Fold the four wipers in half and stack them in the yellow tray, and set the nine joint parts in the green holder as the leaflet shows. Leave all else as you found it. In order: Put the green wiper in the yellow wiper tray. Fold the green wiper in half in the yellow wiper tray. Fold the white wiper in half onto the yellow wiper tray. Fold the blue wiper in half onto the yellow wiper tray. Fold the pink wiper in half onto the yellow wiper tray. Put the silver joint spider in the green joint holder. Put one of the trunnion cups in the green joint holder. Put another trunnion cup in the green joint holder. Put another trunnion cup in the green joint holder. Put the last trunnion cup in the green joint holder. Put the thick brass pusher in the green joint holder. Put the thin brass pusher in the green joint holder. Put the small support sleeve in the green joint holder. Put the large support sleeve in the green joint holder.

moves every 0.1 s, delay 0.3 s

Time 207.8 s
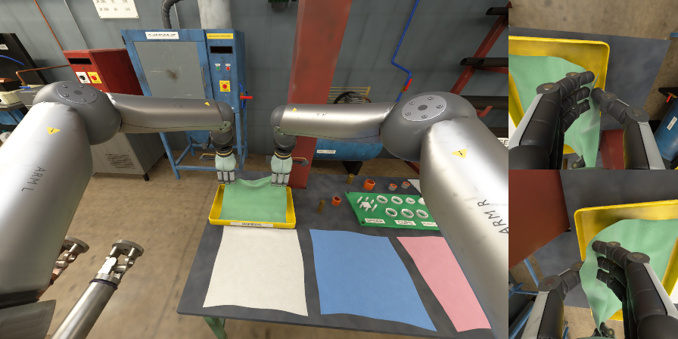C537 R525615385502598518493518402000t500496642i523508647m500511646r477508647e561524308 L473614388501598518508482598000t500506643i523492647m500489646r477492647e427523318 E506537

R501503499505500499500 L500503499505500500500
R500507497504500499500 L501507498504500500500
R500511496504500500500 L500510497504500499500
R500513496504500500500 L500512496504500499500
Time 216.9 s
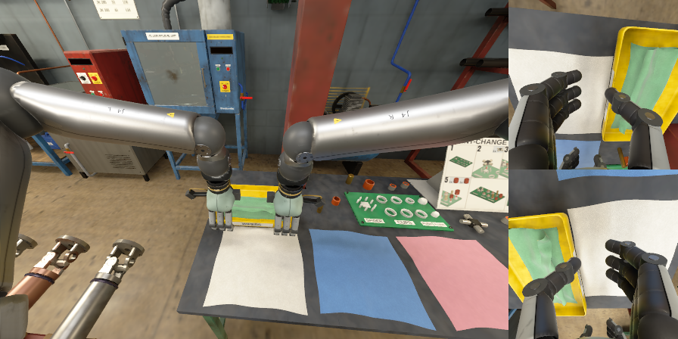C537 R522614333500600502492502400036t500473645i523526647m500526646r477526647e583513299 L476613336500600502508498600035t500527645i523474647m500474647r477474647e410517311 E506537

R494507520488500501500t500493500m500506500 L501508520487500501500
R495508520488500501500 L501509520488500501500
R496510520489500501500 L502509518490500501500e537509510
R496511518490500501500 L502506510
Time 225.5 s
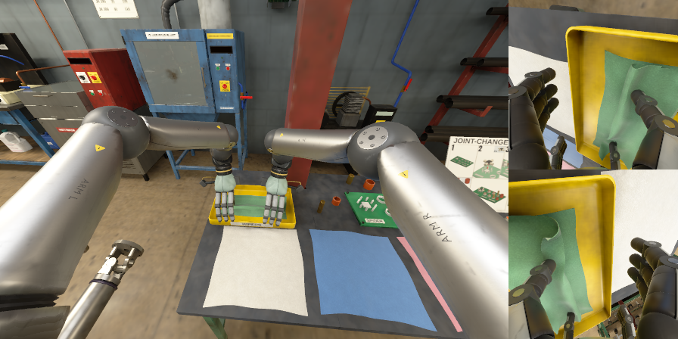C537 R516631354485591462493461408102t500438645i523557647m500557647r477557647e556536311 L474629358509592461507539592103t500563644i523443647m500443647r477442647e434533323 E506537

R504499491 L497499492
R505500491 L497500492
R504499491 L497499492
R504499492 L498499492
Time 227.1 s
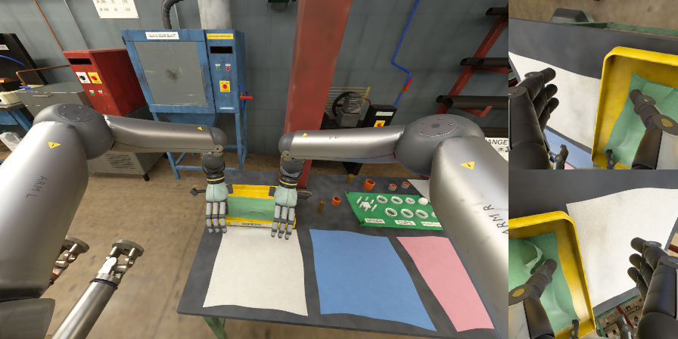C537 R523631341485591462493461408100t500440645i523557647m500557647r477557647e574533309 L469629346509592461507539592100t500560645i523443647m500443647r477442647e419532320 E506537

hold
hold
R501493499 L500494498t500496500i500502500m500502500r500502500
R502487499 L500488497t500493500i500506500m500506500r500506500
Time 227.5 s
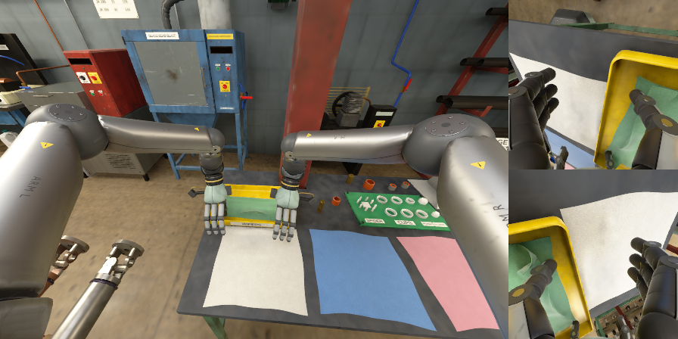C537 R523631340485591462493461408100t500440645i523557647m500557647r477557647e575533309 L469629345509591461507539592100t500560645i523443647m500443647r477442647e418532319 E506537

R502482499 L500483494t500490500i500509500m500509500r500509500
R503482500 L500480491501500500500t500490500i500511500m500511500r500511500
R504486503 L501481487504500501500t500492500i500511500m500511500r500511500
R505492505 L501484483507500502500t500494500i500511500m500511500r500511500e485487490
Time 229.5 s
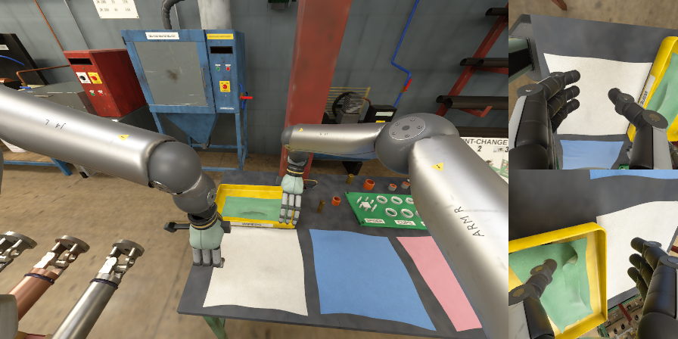C537 R530628353485591462493461408100t500440645i523557647m500557647r477557647e564533311 L472613309500600507507493599039t500530644i523474646m500473647r477473647e403514306 E506537

hold
hold
hold
hold
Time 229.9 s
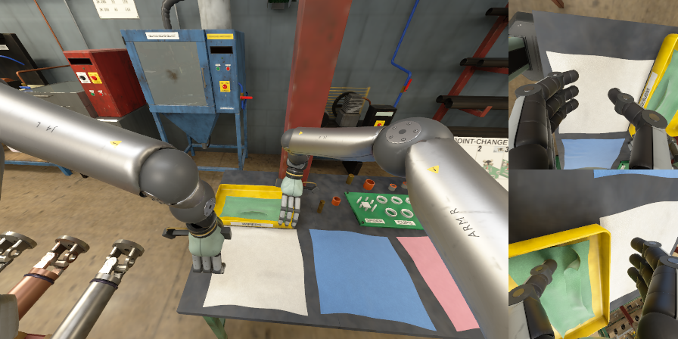C537 R530631353485591462493461408100t500440645i523557647m500557647r477557647e565535311 L473613307501600510507490599040t500530645i523472646m500472647r477472647e405513306 E506537

R500499496
R500500493
R500500490
R500500489
R499499489
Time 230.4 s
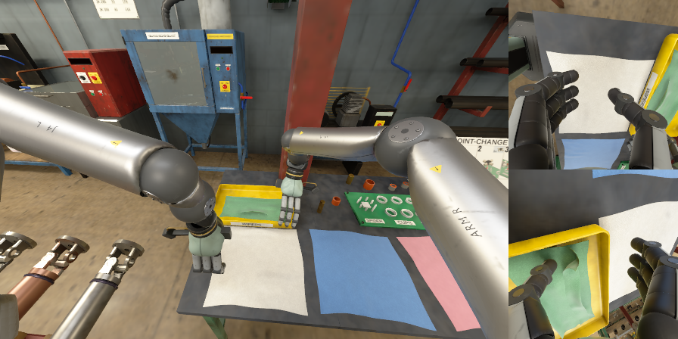C537 R530631352485591462493461408100t500440645i523557647m500557647r477557647e566535311 L473613307501600509507491599040t500530645i523472646m500472647r477472647e405513306 E506537

R497499491
R493499493
R490499494
R489499495
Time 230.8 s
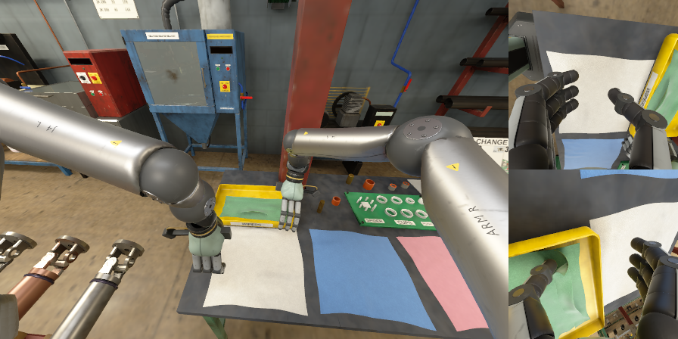C537 R529631348485591462493461408100t500440645i523557647m500557647r477557647e570534310 L472613307501600509507491599040t500530645i523472646m500472647r477472647e404513306 E506537

R489499497
R489500498
R490500499
R490499500
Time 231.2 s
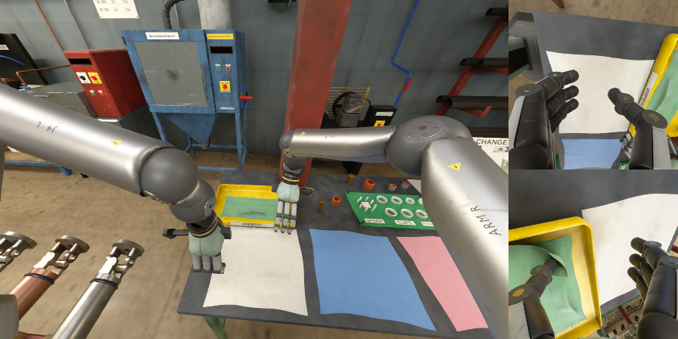C537 R524631347485591462493461408100t500440645i523557647m500557647r477557647e569534311 L473613307501600509507491599040t500530645i523472646m500472647r477472647e405513306 E506537

R490499500
R489499500
R489499500
R490500500
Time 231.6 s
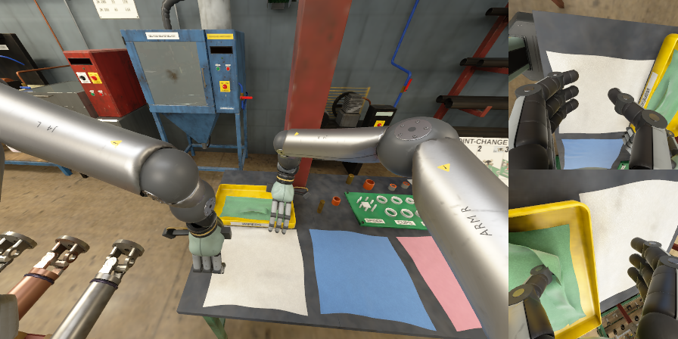C537 R520631347485591462493461408100t500440645i523557647m500557647r477557647e566535311 L473613307501600509507491599040t500530645i523472646m500472647r477472647e405513306 E506537

R490500500
R490499501
R490499501
R490499501
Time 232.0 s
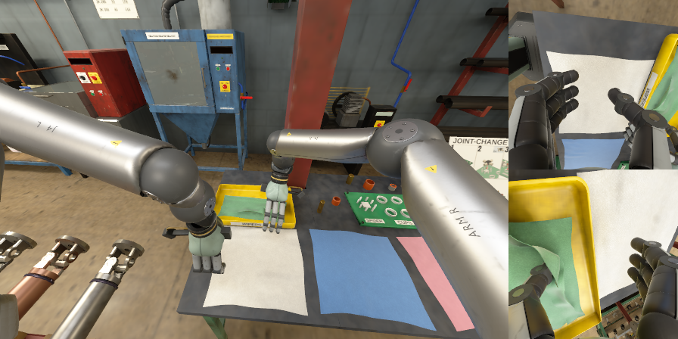C537 R515631348485591462493461408100t500440645i523557647m500557647r477557647e561536312 L473613307501600509507491599040t500530645i523472646m500472647r477472647e405513306 E506537

R491499500
R490499501
R490499501
R490499500
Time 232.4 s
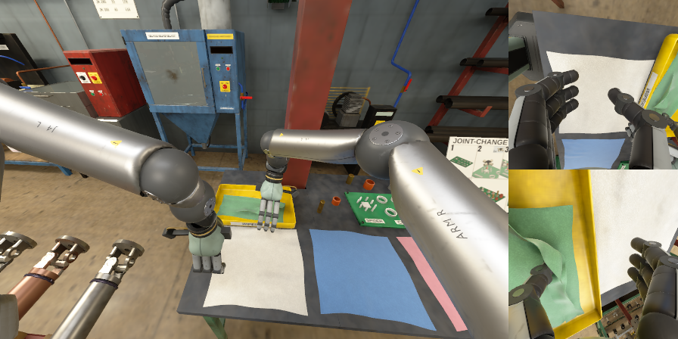C537 R510631349485591462493461408100t500440645i523557647m500557647r477557647e556537312 L473613307501600509507491599040t500530645i523472646m500472647r477472647e405513306 E506537

R491499500
R490500500
R490500500
R490499500
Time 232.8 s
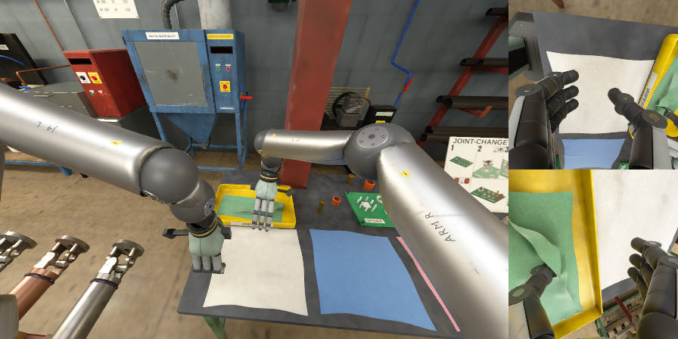C537 R505631350485591462493461408100t500440645i523557647m500557647r477557647e551538312 L473613307501600509507491599040t500530645i523472646m500472647r477472647e405513306 E506537

R491499500
R492500499
R492499499
R494499499
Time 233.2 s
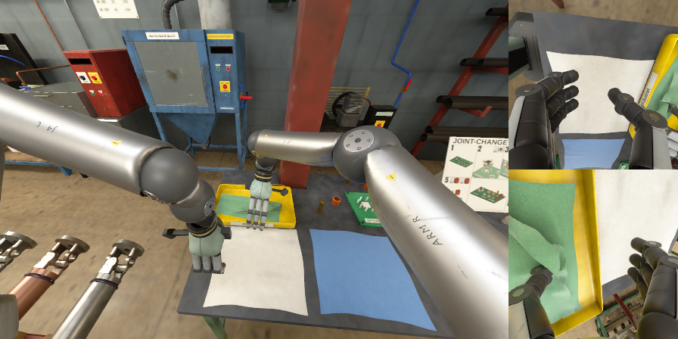C537 R501631351485591462493461408100t500440645i523557647m500557647r477557647e547538312 L473613307501600509507491599040t500530645i523472646m500472647r477472647e405513306 E506537

R496499499
hold
hold
hold
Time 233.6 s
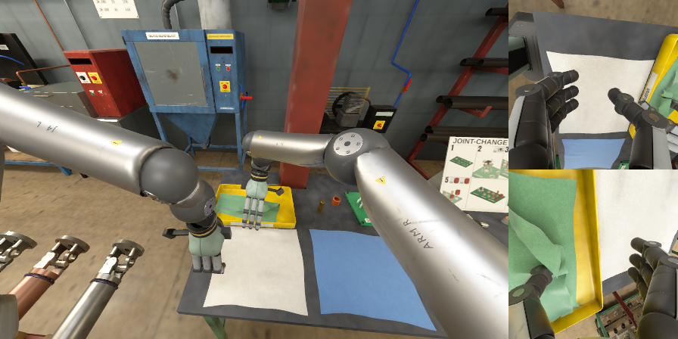C537 R498631351485591462493461408100t500440645i523557647m500557647r477557647e543540311 L473613307501600509507491599040t500530645i523472646m500472647r477472647e405513306 E506537

hold
R501499500501499501500t500502500m500498500
R502499502t500506500i500496499m500495500r500496499
R502498502500500501500t500509500i500493499m500492500r500493499
R501498501500501501500t500511501i500490500m500490500r500490500
R501499501t500510500i500490500m500489500r500490500
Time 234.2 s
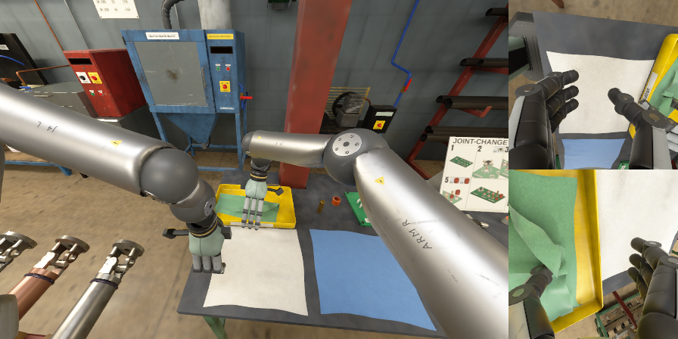C537 R498631351485592463494461408099t500440645i523557647m500557647r477557647e543539311 L473613307501600509507491599040t500530645i523472646m500472647r477472647e405513306 E506537

R502499501500500501500i500489500m500488500r500489500
R501499501500500501500t500506500i500488500m500488500r500488500
R501500502t500506500i500488500m500488500r500488500
R501500501500501501500t500507500i500488500m500488500r500488500
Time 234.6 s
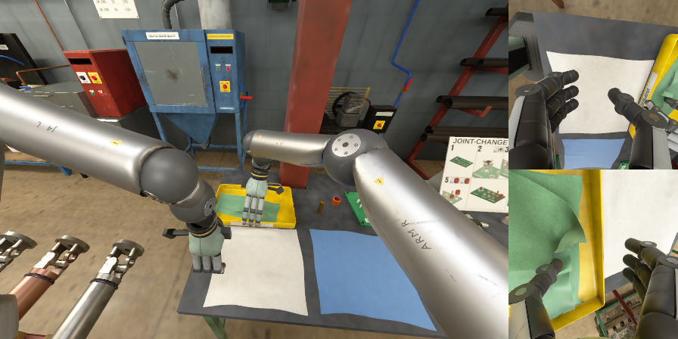C537 R498630353484591463494461408077t500451645i523546647m500545647r477547647e543540311 L473613307501600509507491599040t500530645i523472646m500472647r477472647e405513306 E506537

R501500501t500508500i500488500m500488500r500488500
R502501501501500501500t500509500i500488500m500488500r500488500
R501501501501500501500t500511500i500488500m500488500r500488500
R501500501t500512500i500488500m500488500r500488500
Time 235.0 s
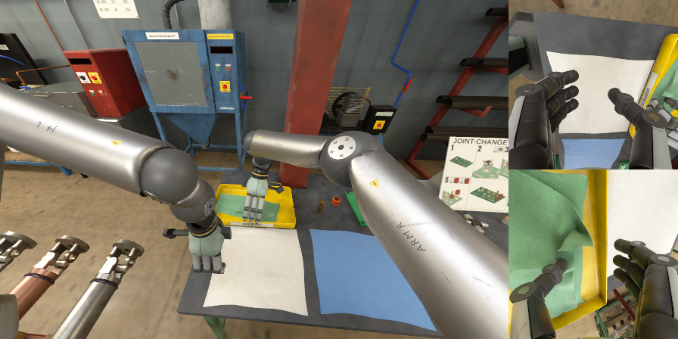C537 R498630354482591463493461408057t500457645i523533647m500531647r477533647e542541311 L473613307501600509507491599040t500530645i523472646m500472647r477472647e405513306 E506537

R501500501500500501500t500512500i500495500m500495500r500495500
R502501502t500512500i500495500m500495500r500495500
R502501502500501501500t500512500i500496500r500496500
R501500501501501501500t500501500i500498500m500498500r500498500
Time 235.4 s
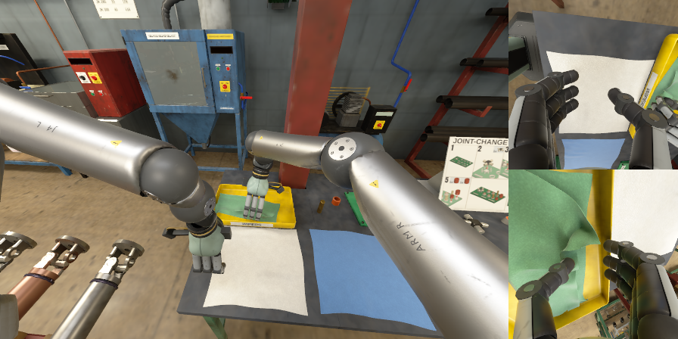C537 R498631355481591463494462408035t500467645i523521647m500519647r477521647e542541311 L473613307501600509507491599040t500530645i523472646m500472647r477472647e405513306 E506537

R501500501t500504499i500495499m500495499r500495499
R501501500502500501500t500502500i500499500m500499500r500499500
R501501500502500501500t500505500
R502500501502501501500t500504500
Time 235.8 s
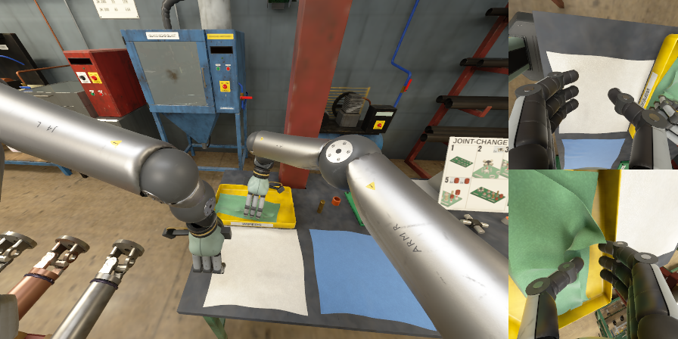C537 R498632357480591464494462408019t500478645i523515647m500515647r477516647e542542311 L473613307501600509507491599040t500530645i523472646m500472647r477472647e405513306 E506537

R502500501502501501500t500501500i500499500m500499500r500499500
R502501501502500501500t500505498i500496499m500496499r500496499
R501501501502500501500t500502500i500501500m500501500r500501500
R501500501i500501500r500501500
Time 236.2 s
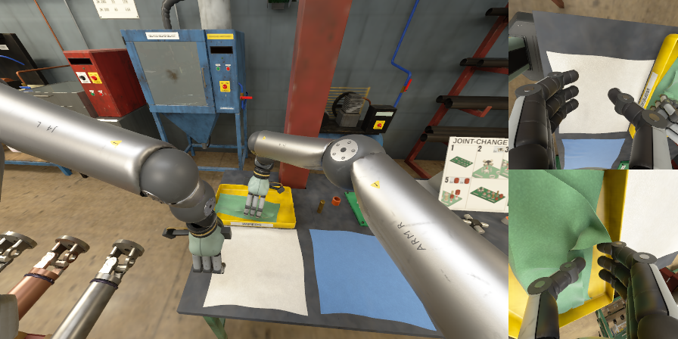C537 R498632358479592466494464407015t500481645i523514647m500513647r477514647e544543312 L473613307501600509507491599040t500530645i523472646m500472647r477472647e405513306 E506537

R501500501502500500500
R501501501502500500500i500501500
R501500501502500500500
R501500502502500500500
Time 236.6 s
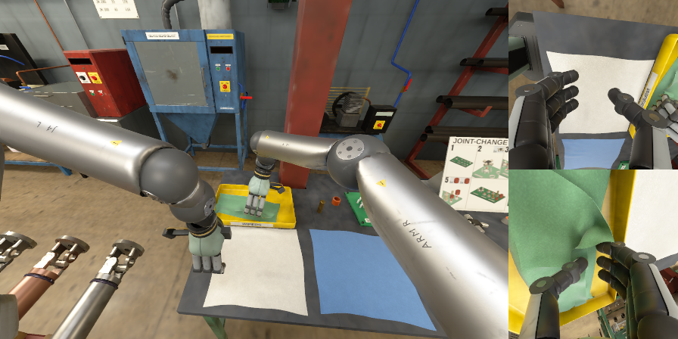C537 R498633359477592468494466406012t500483644i523513646m500513646r477514646e546543312 L473613307501600509507491599040t500530645i523472646m500472647r477472647e405513306 E506537

R501500502502500500500
R501501500502500500500
R501500499
hold
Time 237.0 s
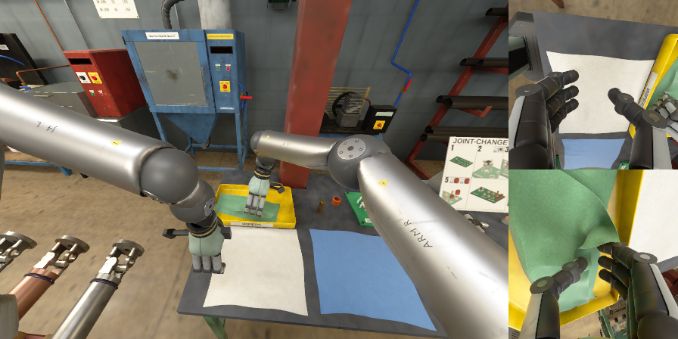C537 R498633360478593471494469405013t500483645i523514646m500514647r477514647e546543312 L473613307501600509507491599040t500530645i523472646m500472647r477472647e405513306 E506537

R501499499
hold
hold
hold
R500496498
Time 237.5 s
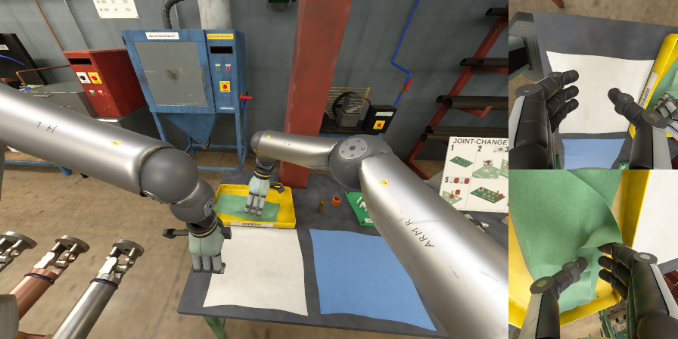C537 R499634361478594472494470405013t500483645i523514646m500514647r477514647e547543312 L473613307501600509507491599040t500530645i523472646m500472647r477472647e405513306 E506537

R499492497
R497487497
R497485497501501500500
R498487496502502498500
R501489496504504496500
